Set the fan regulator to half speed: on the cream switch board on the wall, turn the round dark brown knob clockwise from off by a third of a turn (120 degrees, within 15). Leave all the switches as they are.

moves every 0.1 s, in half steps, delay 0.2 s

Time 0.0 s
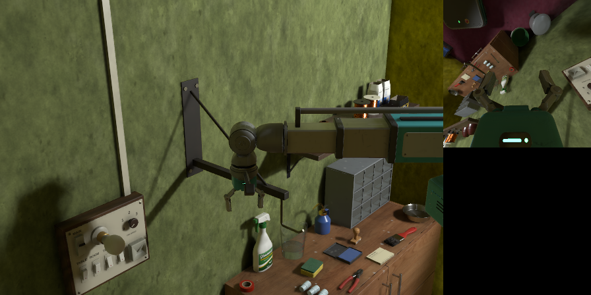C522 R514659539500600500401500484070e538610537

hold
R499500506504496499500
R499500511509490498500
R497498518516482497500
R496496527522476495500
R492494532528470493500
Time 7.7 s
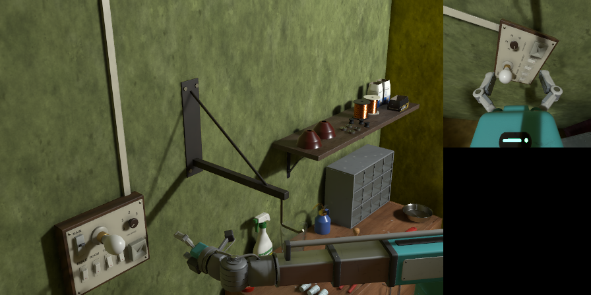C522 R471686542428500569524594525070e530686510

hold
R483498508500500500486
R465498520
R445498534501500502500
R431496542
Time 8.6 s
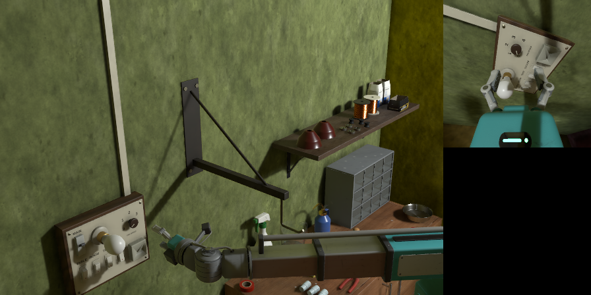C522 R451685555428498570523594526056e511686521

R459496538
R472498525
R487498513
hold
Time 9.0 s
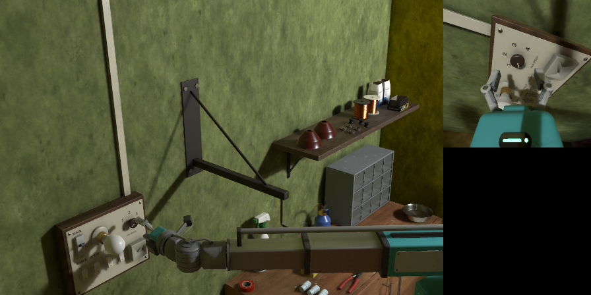C522 R441684563428497570522594526056e501686529

hold
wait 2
R492498506
R486498514
R481500521500500500500
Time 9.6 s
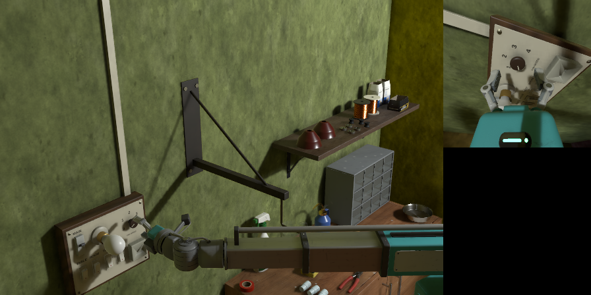C522 R440684564428497570522594526056e500686529

R479500519
R481498515
R489500512
R495500507
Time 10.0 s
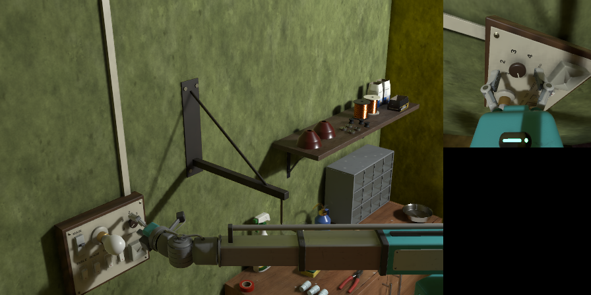C522 R436684568428497570522594526056e495686533

hold
R500498500500500500462
hold
hold
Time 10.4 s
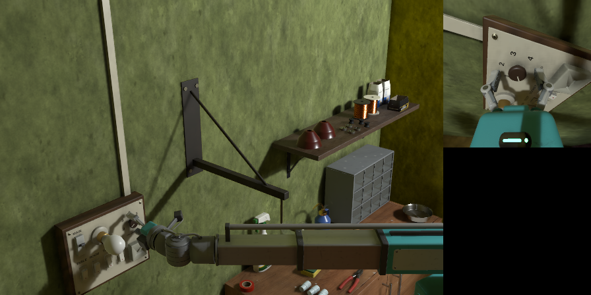C522 R435684569428497569522594526055e495686534

R500500500
hold
hold
hold
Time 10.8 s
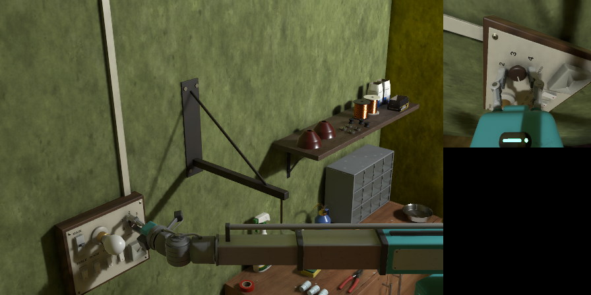C522 R435684569428497570522594526029e495686534

hold
R500498500498500501500
R500498500487500513500
R500498500471498528500
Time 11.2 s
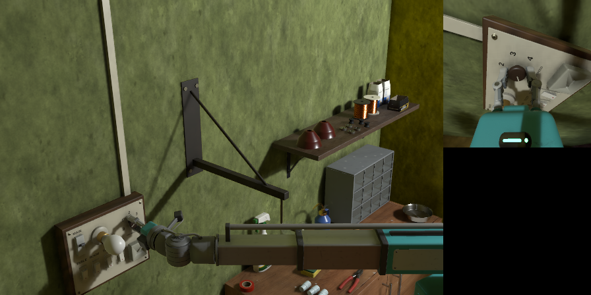C522 R435684569428497570521594526029e495686534

R500498500452498546500
R500498500439496559500
R500498500434496565500
R500498500433496567500
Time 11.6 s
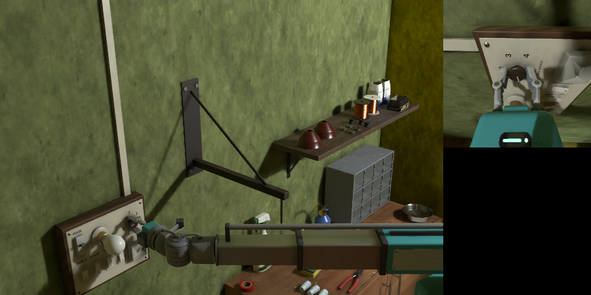C522 R435684569428497570490599494029e495686534

R500498500433496564500
R500498500433496564500
R500498500432496565500
R500498500433494567500
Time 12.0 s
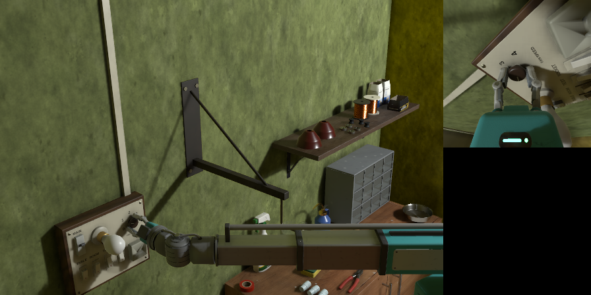C522 R435684569429497570448569450029e495686533

R500498500434494565500
R500498500439492559500
R500498500450492550500
R500498500463492537500
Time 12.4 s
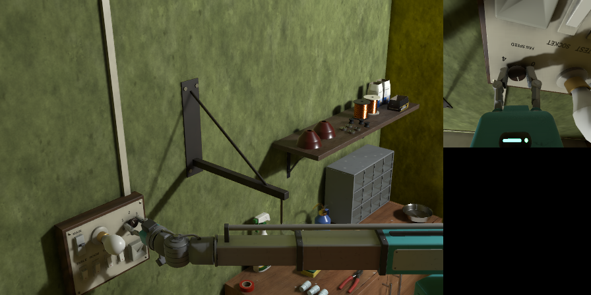C522 R435684569430497571429509430029e494686533

R500498500479492522500
R500498500492494509500
hold
hold
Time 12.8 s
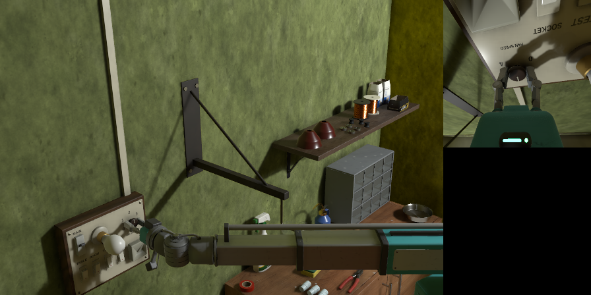C522 R435684569430497571430483431029e494686533

hold
R500498500500494500516
hold
R500498500
hold
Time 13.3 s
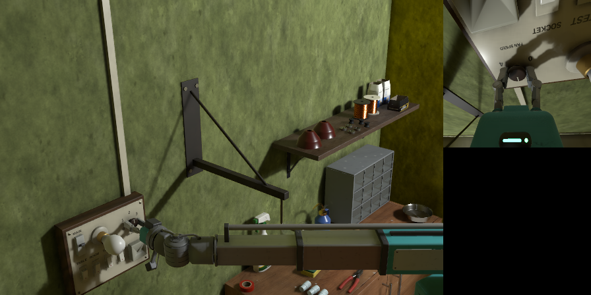C522 R435684569429497570431483430033e494686533

hold
hold
R505498496500500500525
R511500488
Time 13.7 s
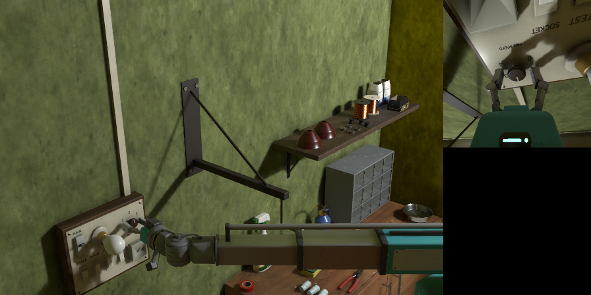C522 R435684569428497569432483429045e495686534

R524500476
R538498464
R551498452
R562500440
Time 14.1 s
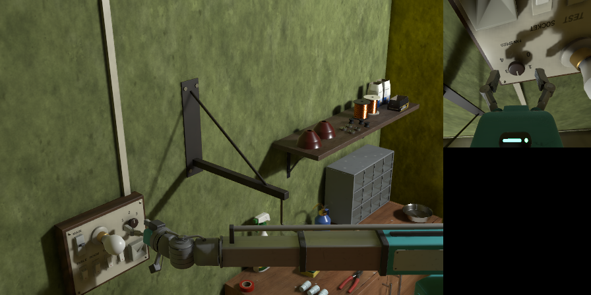C522 R440684564428497569432483429066e500686529

R565500437
R559498442
R548500454
R534500465
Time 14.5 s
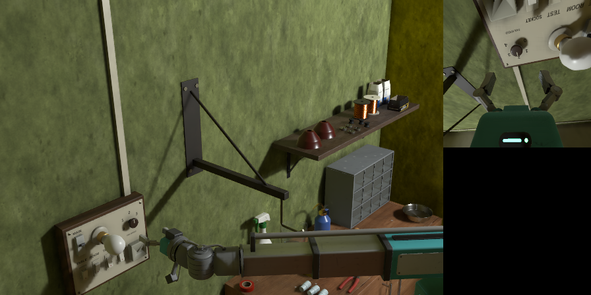C522 R455684550428497569432483429070e513686518

R519500479
R508500491
hold
hold
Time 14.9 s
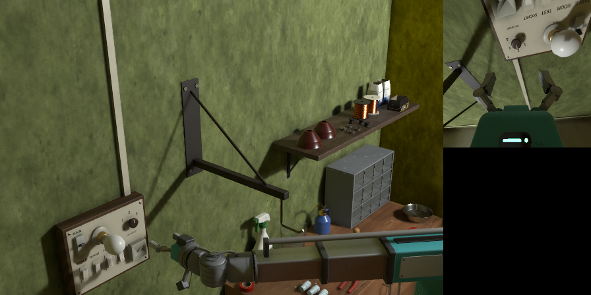C522 R459684546428497569432483429070e518686514

hold
hold
hold
hold
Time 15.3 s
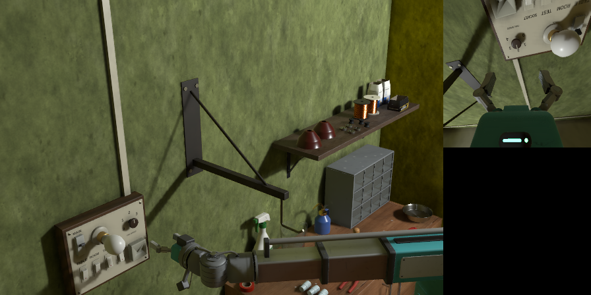C522 R459684546428497569432483429070e518686514

hold
hold
hold
hold
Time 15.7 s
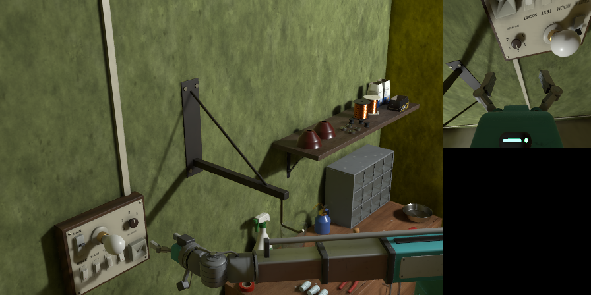C522 R459684546428497569432483429070e518686514

done
